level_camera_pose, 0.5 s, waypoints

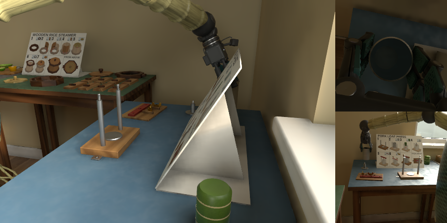R 229 195 912, 45 88 -16, -33 0 -94, 65. Base. Camera 329, 0 32 95, 100 0 0
R557549478545588484467500406065 B500500500

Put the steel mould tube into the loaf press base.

R531533481548588499499499400055
